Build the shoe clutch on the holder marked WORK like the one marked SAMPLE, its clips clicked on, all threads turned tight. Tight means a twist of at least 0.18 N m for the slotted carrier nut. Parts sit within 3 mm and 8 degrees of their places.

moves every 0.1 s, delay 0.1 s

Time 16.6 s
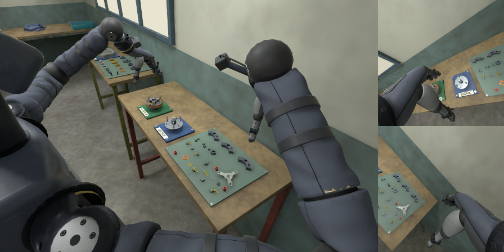C536 R548577356500600500567500574096t515488623i521606624m504606625r487607622l472604602e547570270 L458585452500600500433500426096t515512623i521394624m504394625r487393622l472396602e372578441

hold
B500500496
B502500485
B504500470
R502500498 L502500499 B505500456
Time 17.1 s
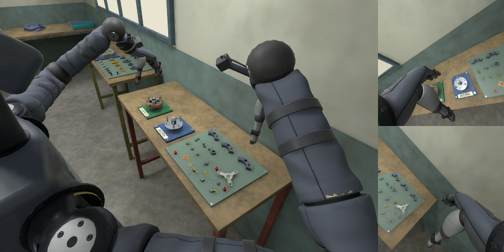C536 R549577353500600500569500572096t515488623i521606624m504606625r487607622l472604602e546570268 L461585451500600500431500428096t515512623i521394624m504394625r487393622l472396602e374578442

B506500445
L503500498 B507500437
B508499431
R500500499 B508499428
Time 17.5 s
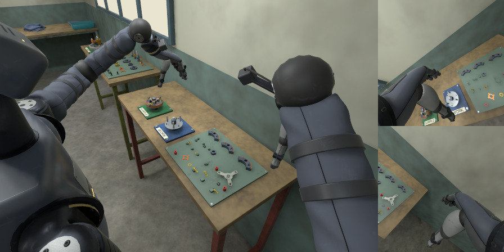C536 R557577330500600500580500559096t515488623i521606624m504606625r487607622l472604602e540570249 L488585442500600500420500441096t515512623i521394624m504394625r487393622l472396602e398578448

B508499428
B508499432
B508500438
L499499500 B506500448
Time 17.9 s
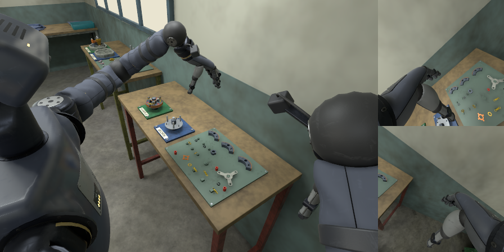C536 R561578301500600500591500541096t515488623i521606624m504606625r487607622l472604602e527570225 L518585425500600500409500459096t515512623i521394624m504394625r487393622l472396602e431578450

B505500459
R498499502 B503500472
L498500502 B501500486
R499499503 L498500503
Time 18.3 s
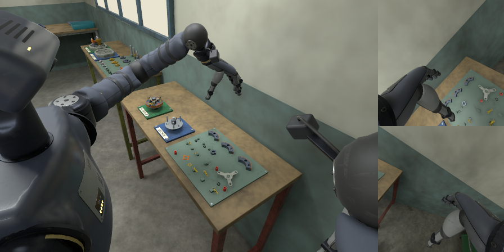C536 R561578285500600500595500530096t515488623i521606624m504606625r487607622l472604602e516570212 L532585413500600500405500470096t515512623i521394624m504394625r487393622l472396602e452578448

R499499502
R500500501 L499500501
hold
hold
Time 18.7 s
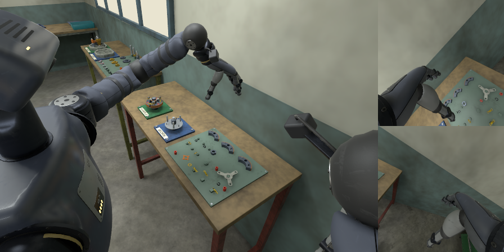C536 R561577286500600500595500530096t515488623i521606624m504606625r487607622l472604602e516570212 L531585414500600500405500470096t515512623i521394624m504394625r487393622l472396602e452578448

hold
hold
hold
Lm500503500
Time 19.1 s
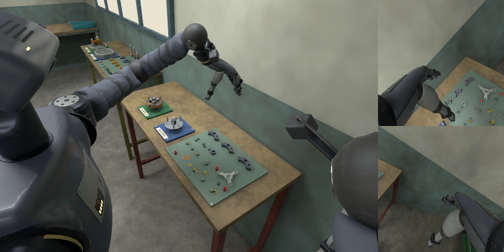C536 R561577286500600500595500530096t515488623i521606624m504606625r487607622l472604602e516570212 L531585414500600500405500470096t515512623i521394624m504394625r487393622l472396602e452578448

Li498500500m500520498r500513502l500503502
Li496500500m500547483r500546492l502524507
Li495500500m502556459r502562468l506556494
Lm502541454r503551450l507562465
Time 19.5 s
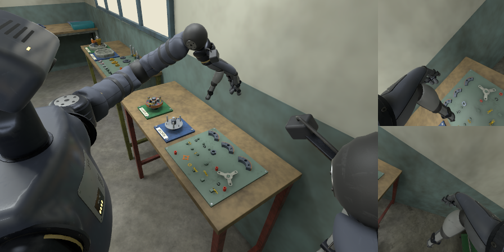C536 R561578286500600500595500530096t515488623i521606624m504606625r487607622l472604602e516570212 L531585414500600500405500470080t515512623i518394624m504440609r487437614l474422609e452578448

Li498500500m502517466r502523453l505539452
Lr501505474l501511465
Lr500500491l500498486
Lt500499500i500502500r500499497l500499495
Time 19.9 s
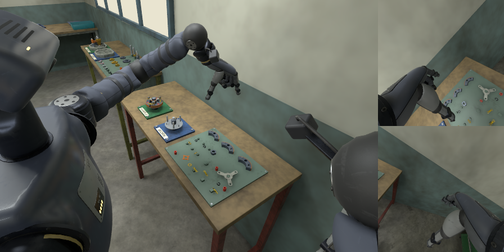C536 R561578286500600500595500530096t515488623i521606624m504606625r487607622l472604602e516570212 L531585414500600500405500470072t515512623i516395624m506456575r490460568l478461563e452578448

L499509498t500490501i500510501m500500499l501500497
L498521495t500488501i500511501r500500499
L497535492t500485501i500515501
L497546489t500487500i500514500
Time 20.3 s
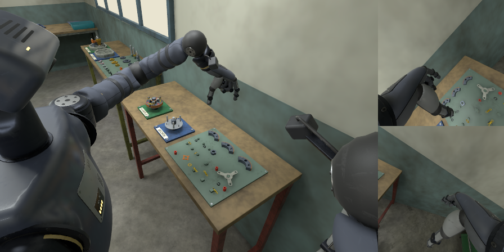C536 R561577286500600500595500530096t515488623i521606624m504606625r487607622l472604602e516570212 L530594412500600500405500470054t515500624i516407625m506456574r490460566l479461560e450582449

L497554488t499487500i499513500
L496557487t499487500i499512500
L496557486t500487500i500512500e492520500
L496557486t500490500i500512500
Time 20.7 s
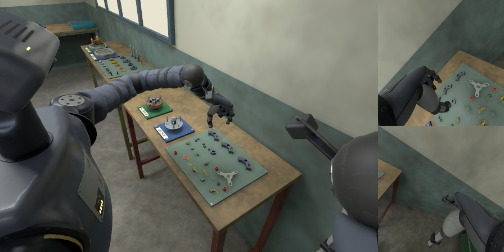C536 R561578286500600500595500530096t515488623i521606624m504606625r487607622l472604602e516570212 L529615407500600500405500470033t514487624i515421625m506456574r490460566l479461560e446590449

L496557487t500491500i500511500
L496556488500499500500t500491500i500505500
L497551490t501498500
L498545493t502483495i503519494m500500499r500500498l500500499
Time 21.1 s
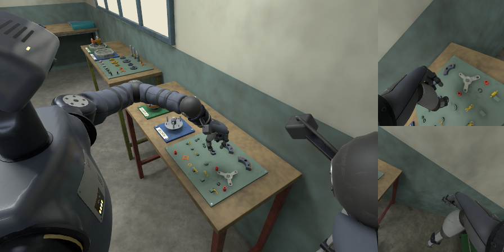C536 R561578286500600500595500530096t515488623i521606624m504606625r487607622l472604602e516570212 L527642401500600500405500469015t515475624i515432625m506457574r490460566l479461560e444602448

L499536496t500497500i500502500m500500501r500499500l501500500e496512498
L499526498t502479494i503519494m500500499r500500499l500500499
L500516500t499507502i498491503
L500507500t499506502m500499500r500500501l500500501
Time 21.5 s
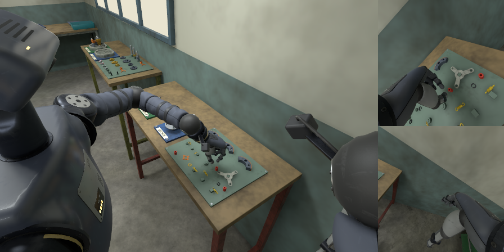C536 R561577286500600500595500530096t515488623i521606624m504606625r487607622l472604602e516570212 L527654400500600500405500469000t516462622i517445622m506457574r490460565l479461559e443606447

L500502500t499511503m500500501r500500501l500500501
hold
hold
hold
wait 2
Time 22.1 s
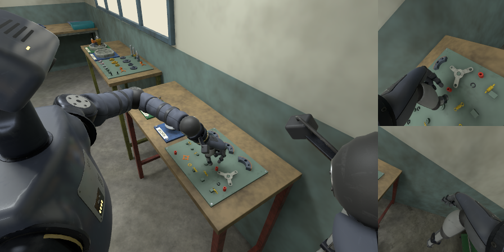C536 R561578286500600500595500530096t515488623i521606624m504606625r487607622l472604602e516570212 L527655400500600500405500469011t515472624i515435626m506456575r490460566l478461560e443607446

L503504499
L505509498
L505511498
L504510499
L502508499
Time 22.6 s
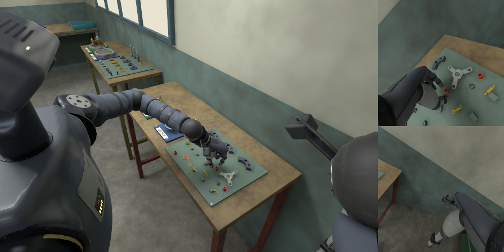C536 R561578286500600500595500530096t515488623i521606624m504606625r487607622l472604602e516570212 L529659400500600500405500469011t515472624i515435626m506456575r490460566l478461560e444609445

L500507500
L500506501
L500505500
L500502500
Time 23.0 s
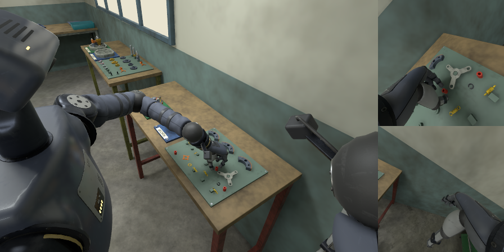C536 R561577286500600500595500530096t515488623i521606624m504606625r487607622l472604602e516570212 L529662400500600500405500469011t515472624i515435626m506456575r490460566l478461560e444610445

hold
Lt500496500i500505500
Lt500495500
Lt500495500i501506500
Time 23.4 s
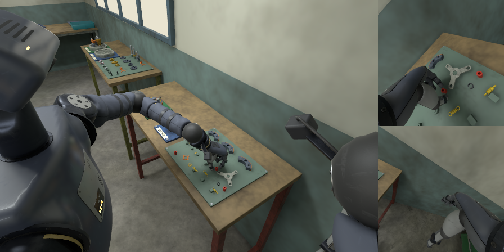C536 R561578286500600500595500530096t515488623i521606624m504606625r487607622l472604602e516570212 L529662399500600500405500469009t515470624i515437626m506456574r490460566l478461560e444610445

Lt500496500i501506500
Lt500496500i501506500
Lt500496500i501506500
Lt500497499i500504498m500500499r500500499l500500499
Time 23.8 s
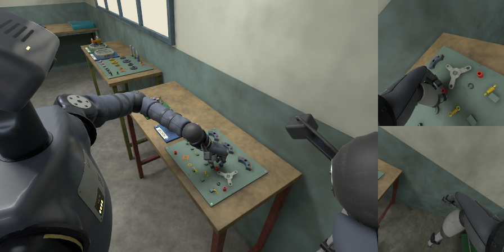C536 R561578286500600500595500530096t515488623i521606624m504606625r487607622l472604602e516570212 L529662400500600500405500469002t515467625i516442626m506456574r490460566l478461560e444610445

Lt500496499i500505498m500500497r500500497l501500498
Lt500496498l501500497
L500499500i501504499m500500497r500500497
L500496500m500500497r500499498l500500498
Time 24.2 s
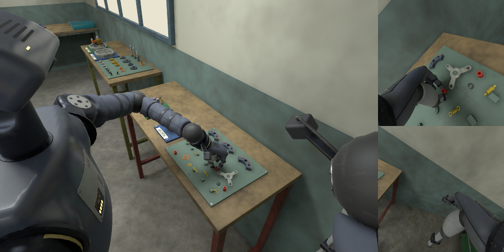C536 R561578286500600500595500530096t515488623i521606624m504606625r487607622l472604602e516570212 L529662400500600500405500469002t515467624i516443626m506456571r490460563l479461557e444610445

L500493500
L500491500
L500491500t501496499m500500499r500499498l500499499
L500491500
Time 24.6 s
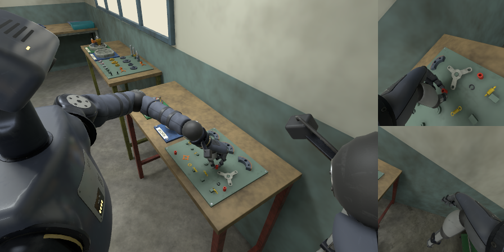C536 R561578286500600500595500530096t515488623i521606624m504606625r487607622l472604602e516570212 L529659400500600500405500469002t515466624i516443626m506456569r490459562l479461556e444609445

L499494500
L500496500
hold
hold
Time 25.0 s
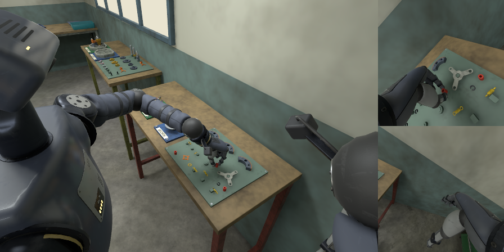C536 R561578286500600500595500530096t515488623i521606624m504606625r487607622l472604602e516570212 L529657400500600500405500469002t515466624i516443626m506456569r490458560l478460555e444608445

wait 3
L498488502
L495477507
L488477521
L479483537e464476517
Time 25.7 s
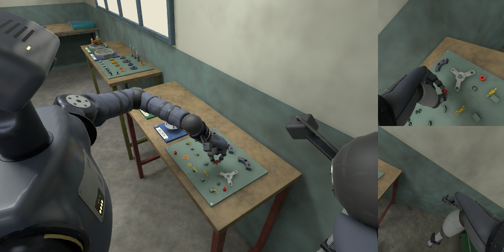C536 R561578286500600500595500530096t515488623i521606624m504606625r487607622l472604602e516570212 L529652401500600500405500469002t515466624i516443626m506456569r490458560l478460555e443606446

L474486546500499500500
L472489550
L472491550499499500500
L472491550499498500500
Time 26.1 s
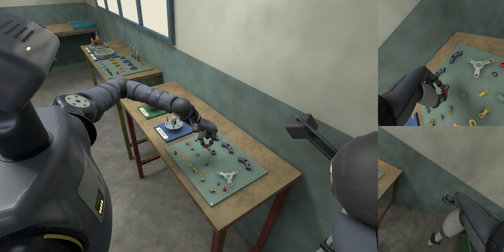C536 R561577286500600500595500530096t515488623i521606624m504606625r487607622l472604602e516570212 L517645422500600500405500468002t515466624i516443626m506456569r490458560l478460555e419593454

L472490550500498500500
L472490550
L472491551500499500500
L472493551500498500500
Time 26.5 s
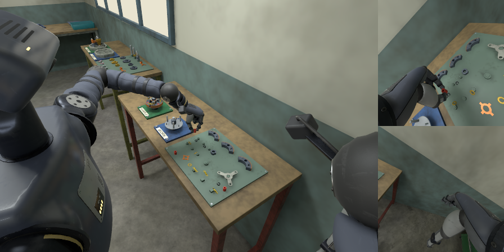C536 R561577286500600500595500530096t515488623i521606624m504606625r487607622l472604602e516570212 L504641444500600500406500466002t515466624i516443626m506456569r490458560l478460555e400582452

L472494551
L472496550500499500500
L472497550500498500500
L473500547
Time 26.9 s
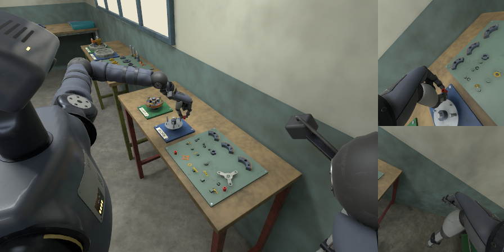C536 R561578286500600500595500530096t515488623i521606624m504606625r487607622l472604602e516570212 L492638466500600499407500464002t515466624i516443626m506456569r490458560l478460555e390574449

L479510537
L486520525
L494524513
L499521504
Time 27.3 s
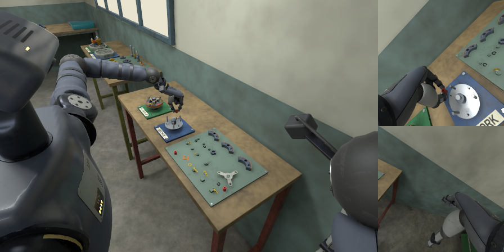C536 R560577286500600500595500530096t515488623i521606624m504606625r487607622l472604602e516570212 L484643480500600499407500463002t515466624i516443626m506456569r490458560l478460555e388573448

L500513499
L500505499
hold
hold
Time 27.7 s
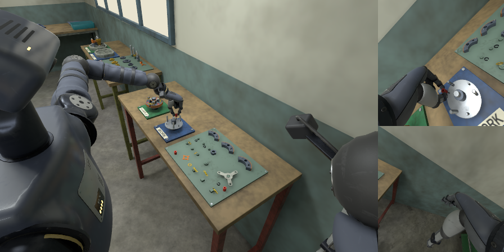C536 R561578286500600500595500530096t515488623i521606624m504606625r487607622l472604602e516570212 L484649481500600499407500463002t515466624i516443626m506456569r490458560l478460555e389574449

hold
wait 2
L499500499
L498501499
L499502500
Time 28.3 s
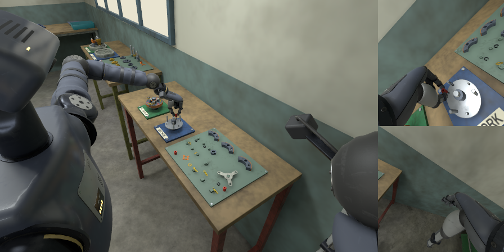C536 R561577286500600500595500530096t515488623i521606624m504606625r487607622l472604602e516570212 L483649481500600500407500463002t515466624i516443626m506456569r490458560l478460555e389574449

L500502500
L500502499
L500502500
L500503500
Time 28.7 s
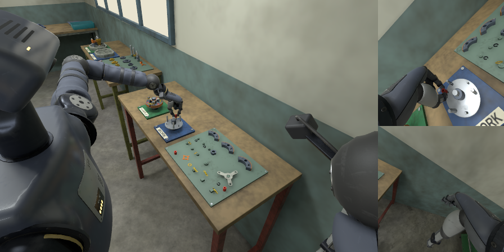C536 R561578286500600500595500530096t515488623i521606624m504606625r487607622l472604602e516570212 L483650480500600500407500463002t515466624i516443626m506456569r490458560l478460555e389574449

L500504500
L500505500
L500506500
L500505500
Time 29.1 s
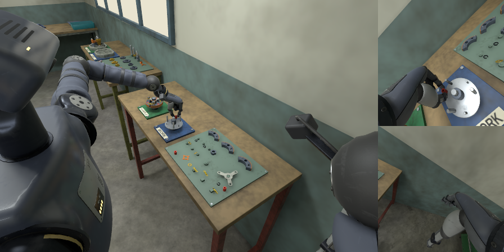C536 R561577286500600500595500530096t515488623i521606624m504606625r487607622l472604602e516570212 L483652481500600500407500463002t515466624i516443626m506456569r490458560l478460555e390575449

L500503500
hold
hold
hold
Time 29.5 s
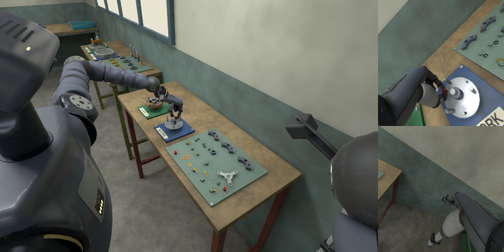C536 R561578286500600500595500530096t515488623i521606624m504606625r487607622l472604602e516570212 L483653481500600500407500463002t515466624i516443626m506456569r490458560l478460555e390575449

Lt501498499i500502499
Lt500501500i500501500
L500500500t500502500i500498500
Lt500503500i500497500
Lt500504500i500496500
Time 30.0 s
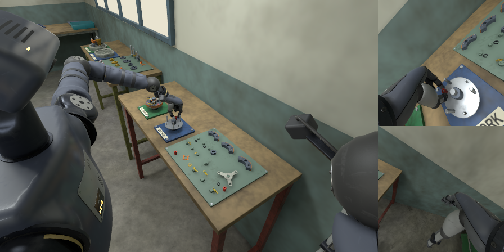C536 R561578286500600500595500530096t515488623i521606624m504606625r487607622l472604602e516570212 L483653481500600500407500463004t515468624i516442626m506456569r490458560l478460555e390575449

Lt500505500i499492500m500500501r500500501l500500501
Lt500502500i499494500m500500502r500500502l500500502
Lm500501503
Lm500501503r500500502l500500502
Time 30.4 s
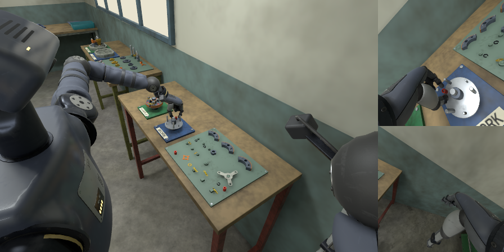C536 R561577286500600500595500530096t515488623i521606624m504606625r487607622l472604602e516570212 L483653481500600500407500463012t515472624i516435626m506456570r490459562l478460557e390575449

Lm500500502r500500502
L500499500m500500502l500500501
L500497500r500500502l501500501
L500488500
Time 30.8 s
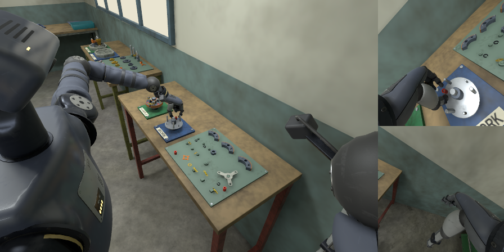C536 R561578286500600500595500530096t515488623i521606624m504606625r487607622l472604602e516570212 L483653481500600500407500463011t515472624i515434626m506457573r490459564l478460558e390575449

L500477500r500501501e492497497
L503469492r500501501l500501501e493497497
L509468479500501500500e496497498
L516476464500503501500e499500500
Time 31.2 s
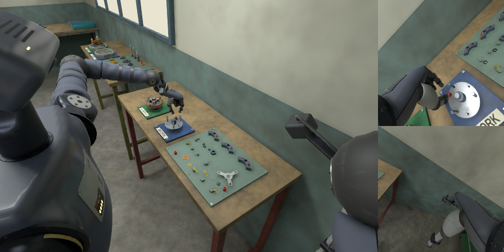C536 R560577286500600500595500530096t515488623i521606624m504606625r487607622l472604602e516570212 L485641477501600500407500463011t515472624i515434626m506457574r490460566l479461559e387573448

L522489452500505501500m500499501e506505503
L526500445500506500500e514512507
L527505443500507500500
L526506444500507500500
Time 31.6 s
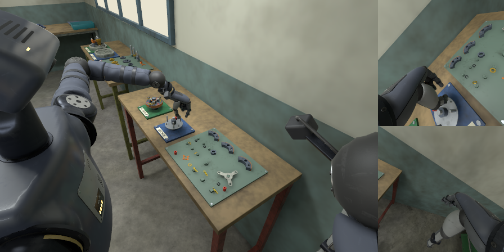C536 R561577286500600500595500530096t515488623i521606624m504606625r487607622l472604602e516570212 L496639454500600500404500471011t515472624i515434626m506456574r490460566l478461560e393578450

L525508444500507500500
L526509443500507500500
L526509443499508500500
L526509444499508500500
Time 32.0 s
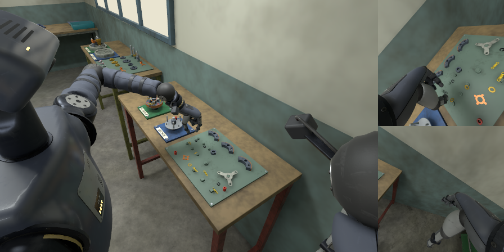C536 R561577286500600500595500530096t515488623i521606624m504606625r487607622l472604602e516570212 L507643429500600500402500482011t515472624i515434626m506456574r490460566l478461560e408587454

L526510444500507500500
L526510444500507500500
L525510444500507500500
L525509444500507499500e551523487
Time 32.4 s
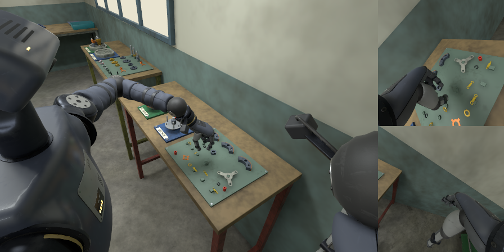C536 R561577286500600500595500530096t515488623i521606624m504606625r487607622l472604602e516570212 L519647405500600500400500493011t515472624i515434626m506456574r490460566l478461560e429599452

L526509444500507499500e552521483
L524509448500506500500
L520509455500504500500
L516509465500503500500
